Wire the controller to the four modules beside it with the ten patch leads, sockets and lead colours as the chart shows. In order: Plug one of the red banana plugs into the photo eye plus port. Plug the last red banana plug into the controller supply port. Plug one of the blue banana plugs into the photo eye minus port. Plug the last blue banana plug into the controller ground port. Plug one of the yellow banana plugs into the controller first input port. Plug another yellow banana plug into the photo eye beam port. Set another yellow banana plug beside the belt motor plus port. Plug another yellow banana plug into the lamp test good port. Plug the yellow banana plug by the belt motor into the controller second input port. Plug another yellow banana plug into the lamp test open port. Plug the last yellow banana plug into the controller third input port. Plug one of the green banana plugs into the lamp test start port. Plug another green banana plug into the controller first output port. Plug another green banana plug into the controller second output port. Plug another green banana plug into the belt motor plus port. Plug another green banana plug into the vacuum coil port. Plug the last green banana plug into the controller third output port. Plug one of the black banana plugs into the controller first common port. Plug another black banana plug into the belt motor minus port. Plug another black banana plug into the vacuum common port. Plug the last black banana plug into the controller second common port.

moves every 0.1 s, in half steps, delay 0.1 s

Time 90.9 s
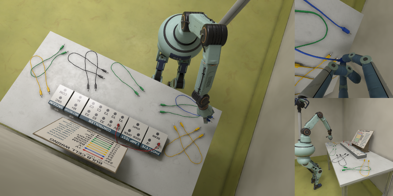C572 R629856331544585471563448443019t500528600i507500639m484506646e600735401

R465418536510532479500
R469418534508530477500
R471416533507530479500
R473414530505530477500
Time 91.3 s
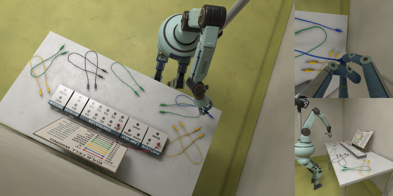C572 R622837339550579464538443427019t500528600i507500639m484506646e595724416

R481410526504528476500
R485406524503526475500
R489404523501526470500
R495402520500524469500
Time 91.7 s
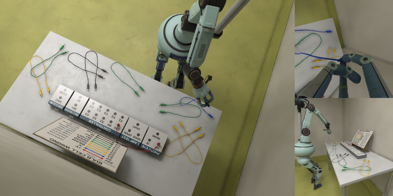C572 R618817345555570455511440421019t500528600i507500639m484506646e595715434

R500396514500522469500
R506394511500518469500
R511394506497514469500
R517396500495510468500
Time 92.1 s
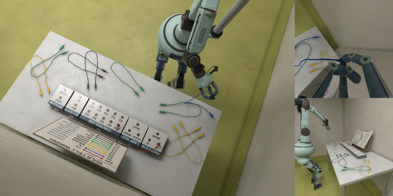C572 R618793348562556445484441421019t500528600i507500639m484506646e597711451

R523398497498506467500
R527396493498502467500
R532398487498498467500
R538402484498494467500
